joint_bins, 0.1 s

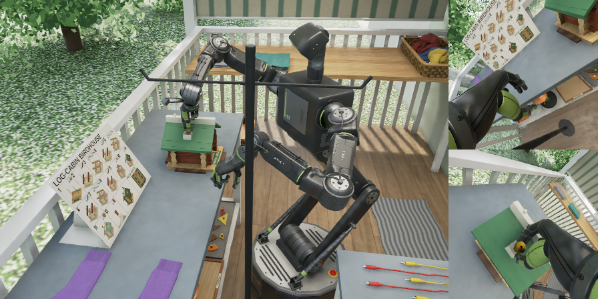R joints 125 23 -127 90 105 -103 150, 487 -226 202, 0 1 -100, -15 -99 -1, 31, tips 15 24 124, 23 70 125, 6 70 125, -10 40 65, -21 39 59. L joints 69 50 -64 121 61 -75 33, 463 133 131, 3 3 -100, -84 54 -1, 37, tips 15 -21 124, 24 -73 125, 7 -73 125, -10 -40 66, -21 -39 60. Torso joints 385. Base. Camera 881 1113 942, -33 -78 -53, -92 40 -3

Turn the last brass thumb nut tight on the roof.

134 138 129 146 109 142 97 83 128 128 128 128 128 128 128 128 128 128 128 128 128 128 128 129 128 128 128 129 127 128 98 128 128 128 128 128 128 128 128 128 128 128 128 128 128 128 127 128 128 128
